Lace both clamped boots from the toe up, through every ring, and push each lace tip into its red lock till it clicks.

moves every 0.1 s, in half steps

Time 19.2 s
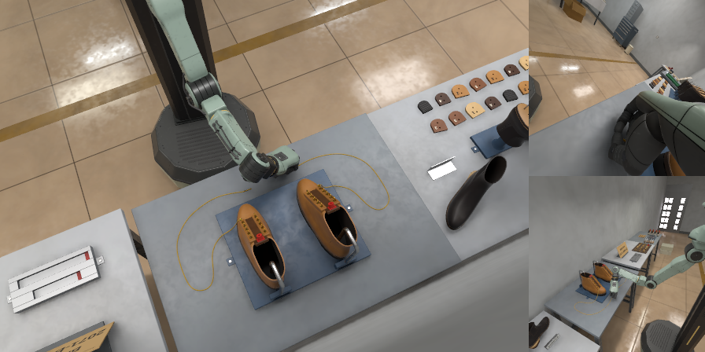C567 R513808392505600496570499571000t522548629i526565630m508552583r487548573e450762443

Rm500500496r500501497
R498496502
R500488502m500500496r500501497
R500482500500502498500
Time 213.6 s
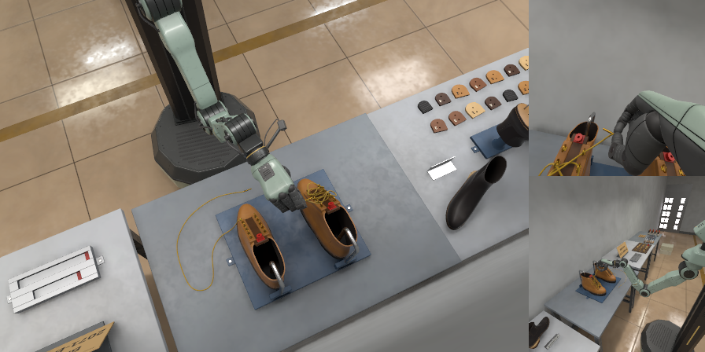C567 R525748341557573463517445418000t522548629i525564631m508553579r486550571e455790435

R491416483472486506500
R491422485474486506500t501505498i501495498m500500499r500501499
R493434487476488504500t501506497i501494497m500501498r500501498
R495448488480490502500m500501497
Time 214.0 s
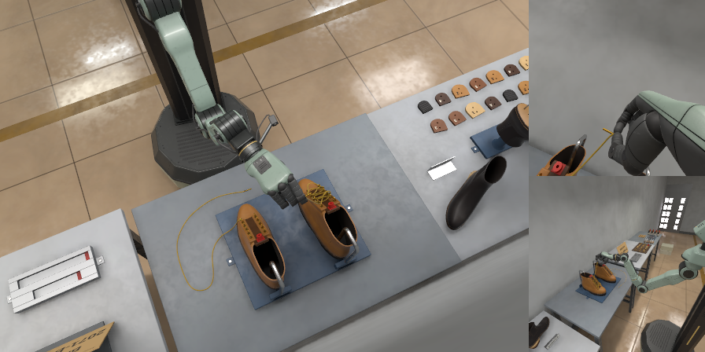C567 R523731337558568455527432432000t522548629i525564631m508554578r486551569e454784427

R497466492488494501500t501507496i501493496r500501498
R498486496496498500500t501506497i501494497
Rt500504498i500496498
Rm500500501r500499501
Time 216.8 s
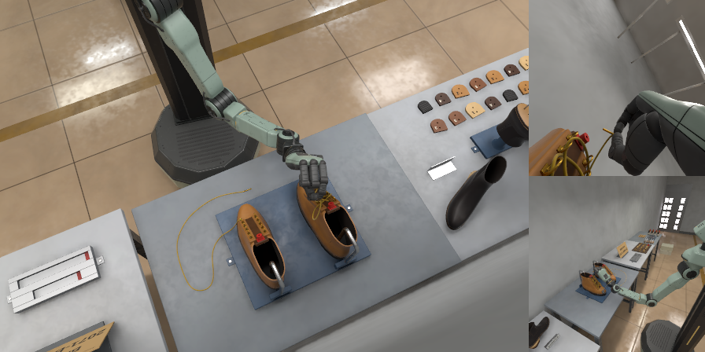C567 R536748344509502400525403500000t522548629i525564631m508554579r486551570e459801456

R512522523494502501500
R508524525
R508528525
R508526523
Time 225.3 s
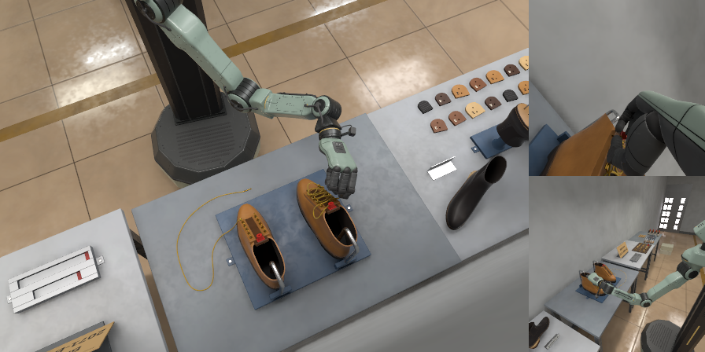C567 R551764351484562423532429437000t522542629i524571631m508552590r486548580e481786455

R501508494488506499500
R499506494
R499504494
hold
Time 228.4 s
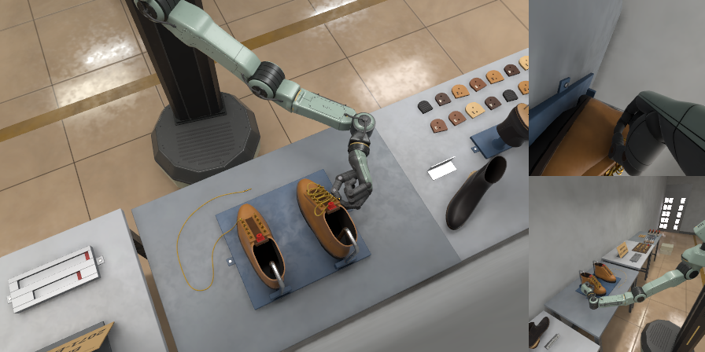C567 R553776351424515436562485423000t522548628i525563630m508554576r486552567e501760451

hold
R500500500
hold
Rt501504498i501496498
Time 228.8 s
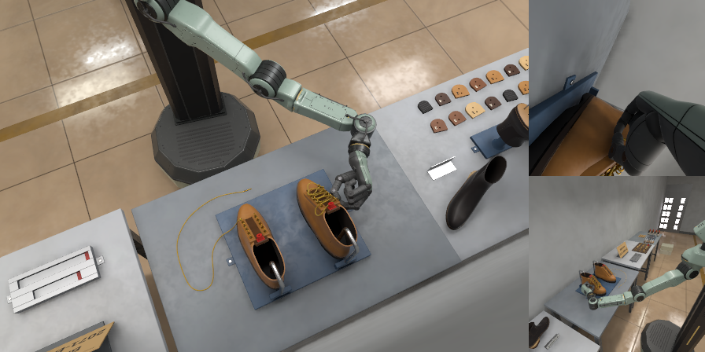C567 R553776351423513437561487422000t522548628i525563630m508554576r486552567e502758450

Rt500501499i500499499
Rt500499500i500501500
hold
Rt500499500i500501500
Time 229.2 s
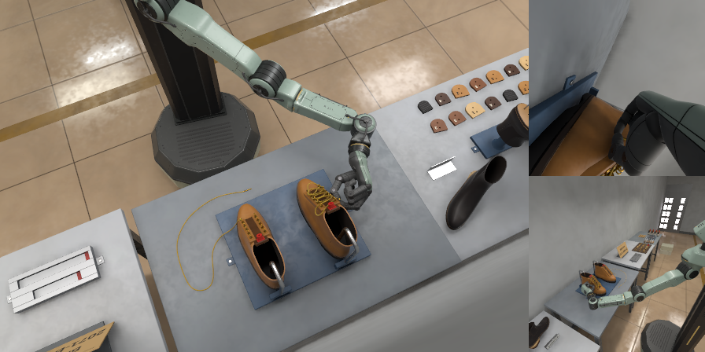C567 R553776351423513437561487422000t522547628i525564630m508554576r486552567e502758450

Rt500498500i500501500
Rt500496500i499504500m500500501r500499501
Rt500495500i499506500m500499506r500498506
Rt500497500m500498509r500497508
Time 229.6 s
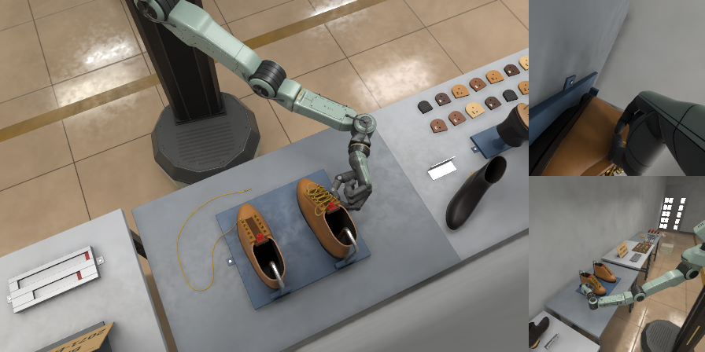C567 R553777351423513437561487422000t522543628i525568630m508553578r486551569e502758450

Rm500498509r500497508
Ri500501500m500498505r500499506
R506496505m500500503r500500504
R513490511502502498500m500501502
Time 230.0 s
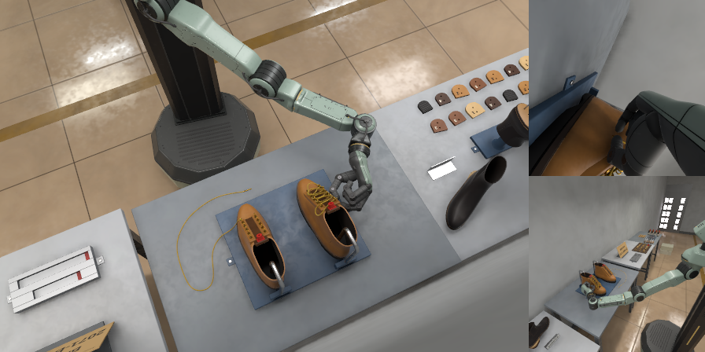C567 R553776351423513437562487422000t522542628i524571631m508551586r486548578e502757451

R511478509508506495500m500501502
R504466502515508491500m500501502r500500501
R500462496517508489500m500501502
R496466496515508491500
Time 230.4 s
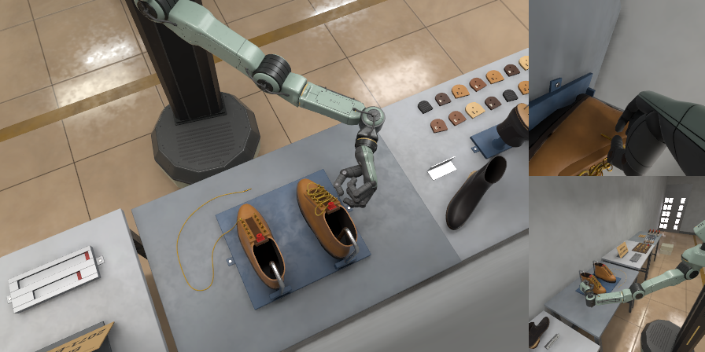C567 R555770352421523443557491418001t522542628i524571631m508552589r486549580e505749449

R498482498
hold
R500500500
hold
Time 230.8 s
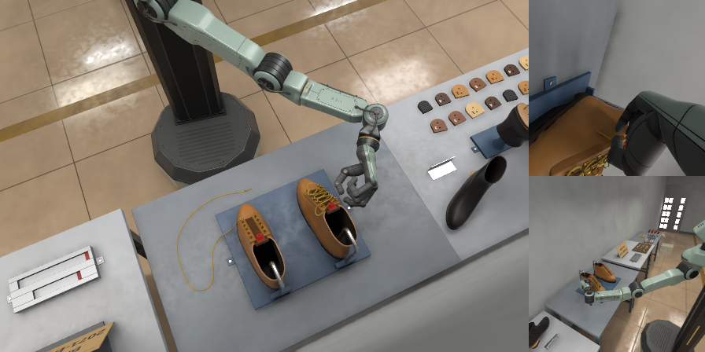C567 R555768352421527445555493417001t522542628i524571631m508553589r486549580e506747448

R498502500
R494510501496502498500
R490518499492502499500
R488516497492500501500
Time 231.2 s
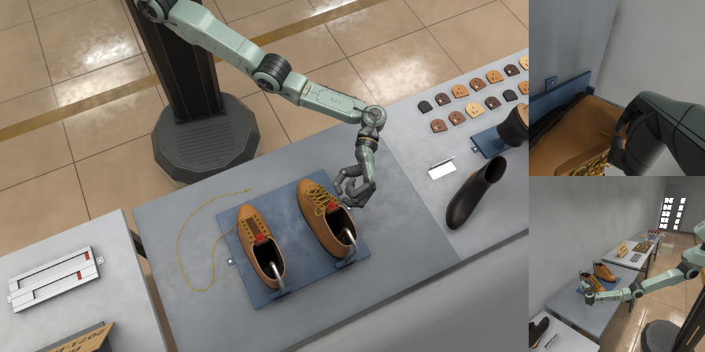C567 R554769352421526445554490417001t522542628i524571631m508553589r486549580e505749449

R490510495
R490504495
R492502495
hold
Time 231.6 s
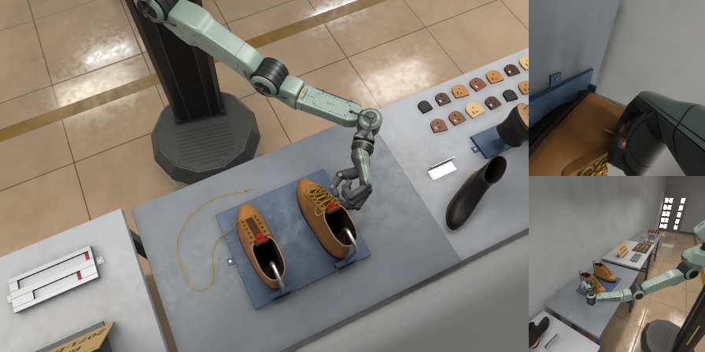C567 R551772351421525444555489417001t522542628i524571631m508553589r486549580e503753449

hold
R498500500
hold
hold
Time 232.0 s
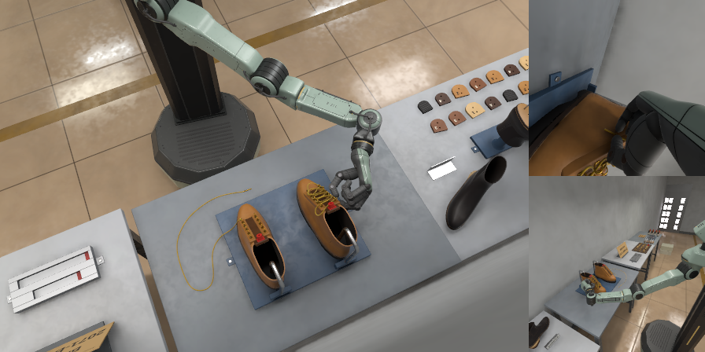C567 R551772351421525444555488417001t522542628i524571631m508553589r486549580e503753449

Rt500501501i500498500
Rt500504501i500495500
hold
Rt500504500i500495500
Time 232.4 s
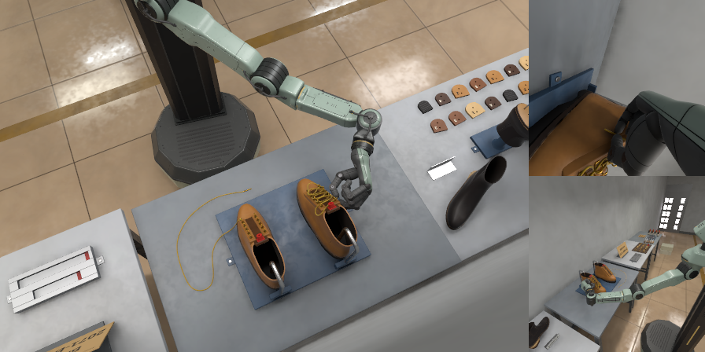C567 R551772351421524444555488417000t522544629i524568631m508553589r486549580e503753449

Rt500504500i500495500
Rt500504500
Rt500499500i500499500
Rt501501498i501498498m500500499r500500499
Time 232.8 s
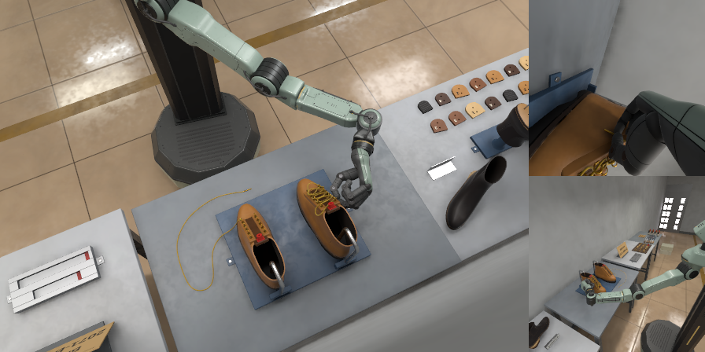C567 R551772351421524444555488417000t522548629i525564631m508553589r486549580e503753449

Rt501502498i501497497m500500496r500500497
Rt501503498i501496498r500500496
R500498500m500500496
R506494505m500500496r500500497
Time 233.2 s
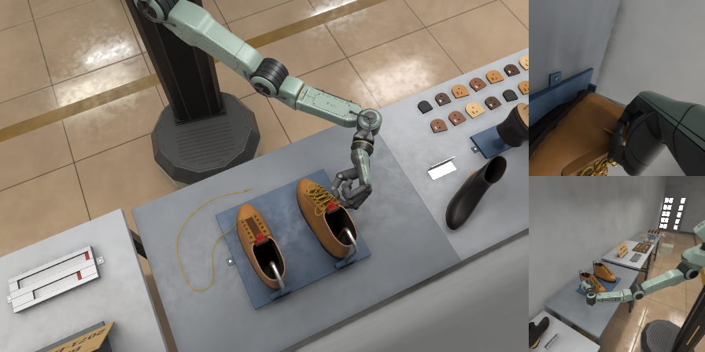C567 R551772351421525444555488417000t523547628i525564630m508553585r486549576e503753449

R513490509498498500500t500503499r500501497
R515482511490494499500t500504499
R513474509484492497500
R510468505478488496500
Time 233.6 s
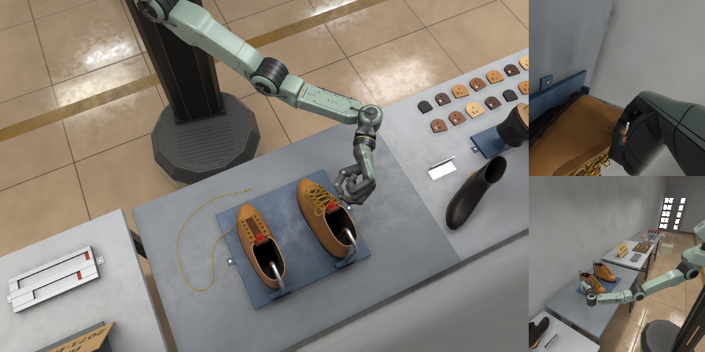C567 R554768353423521440557482420000t522548628i525564631m508553582r486550573e503756451

R506462503472484496500
R502462504468482497500
R504462504468482497500
R504462502468482497500
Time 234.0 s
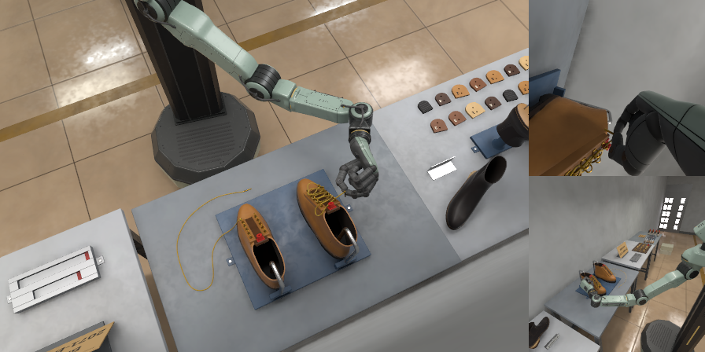C567 R556760353431511429565466432000t522548629i525564631m508553582r486550573e497769454

R504462502468482497500
R504462502468482499500
R504462502468482497500
R504464500468482497500
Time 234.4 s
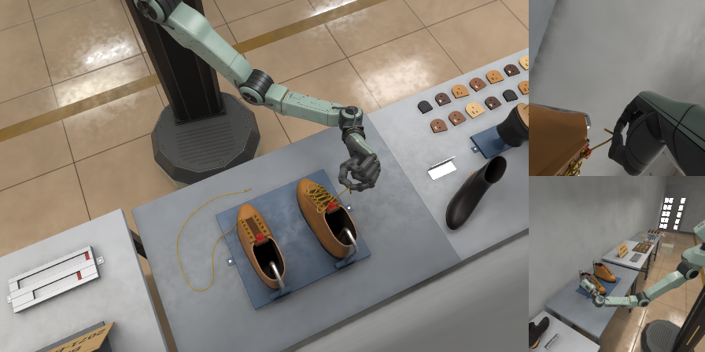C567 R558749353443493418572448454000t522548629i525564631m508553582r486550573e491776456

R504468500470484499500
R502480500482490500500
hold
R500500500498500500500
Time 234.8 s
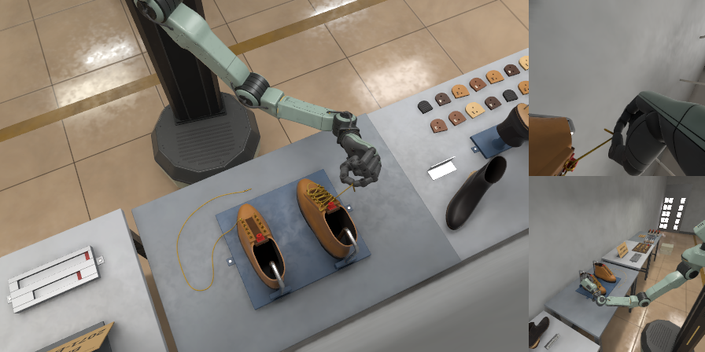C567 R558744353449482416575442468000t522548629i525564631m508553582r486550573e489779455

hold
hold
R484500499500504496500
R466502501499510492500
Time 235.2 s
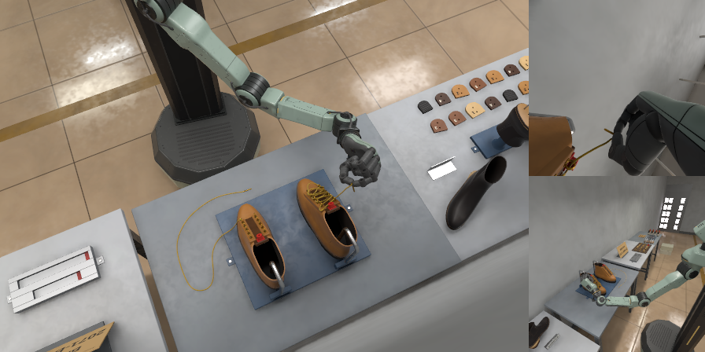C567 R557744353448482417573441467000t522548629i525564631m508553582r486550573e488779455

R456504500497512490500
R452504500497514488500
R450504500497516488500
R454504500497514488500
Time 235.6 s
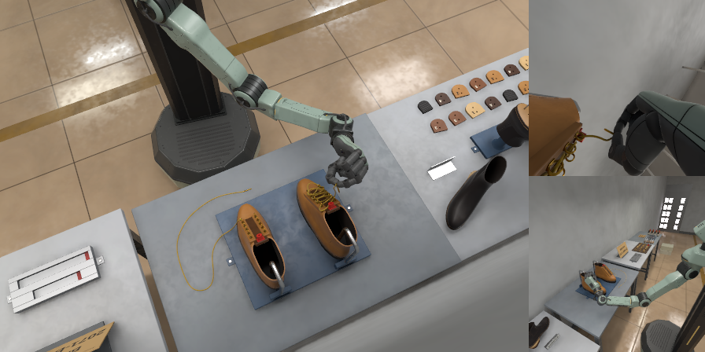C567 R546745353438485423564434461000t522548629i525564631m508553582r486550573e486781455

R463508495497512490500
R475510492497508494500
R491512489500504496500
R501514488
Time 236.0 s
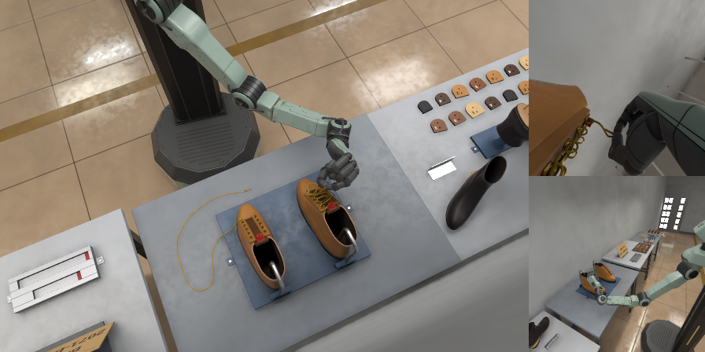C567 R540748352433488427558430459000t522548629i525564631m508553582r486550573e486781454

R503508492
hold
hold
hold
R502504498
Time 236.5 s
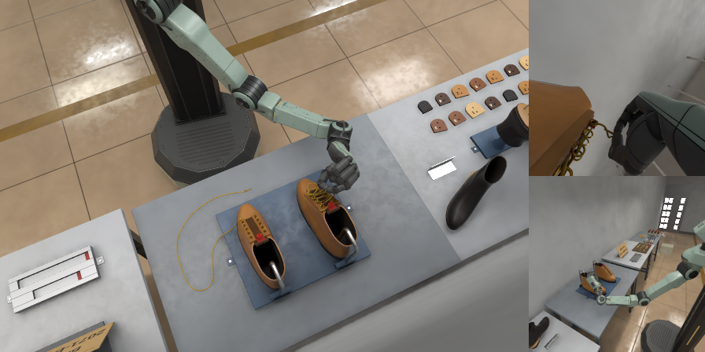C567 R541749351433488427558430458000t522548629i525564631m508553582r486550573e486780453

R503508494498500498500
R503508492
R501508492
R501506494
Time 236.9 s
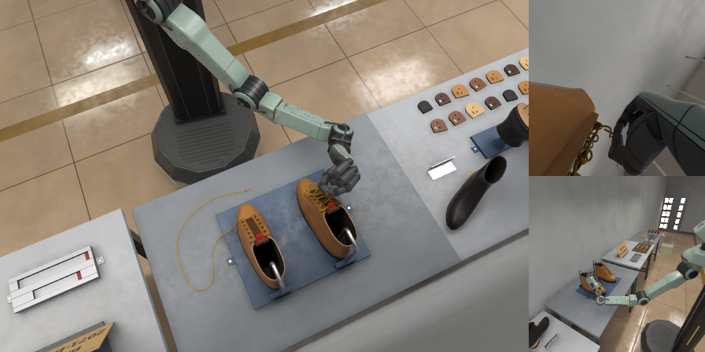C567 R542750349433488427558429459000t522548629i525564631m508553582r486550573e487778452

R502506496
R502504496
R502504496
R502504496
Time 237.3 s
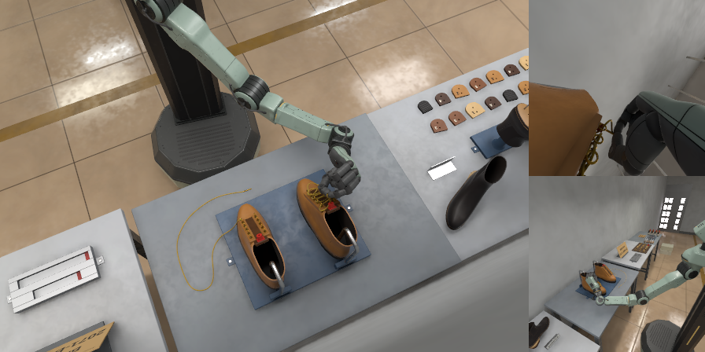C567 R542752348433488427558429459000t522548629i525564631m508553582r486550573e488777451

hold
R500502498
hold
hold
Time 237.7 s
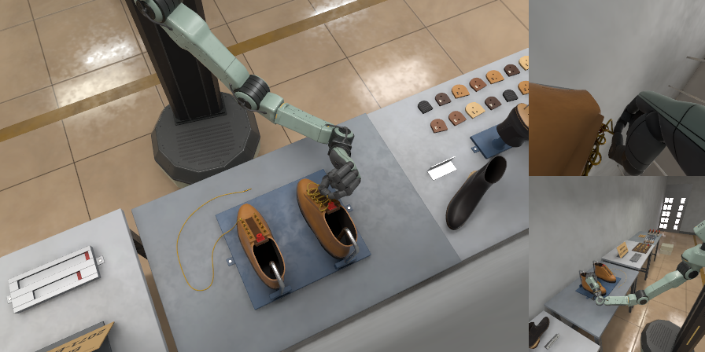C567 R542752348433488427558429459000t522548629i525564631m508553582r486550573e488777451

hold
hold
hold
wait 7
R502500500
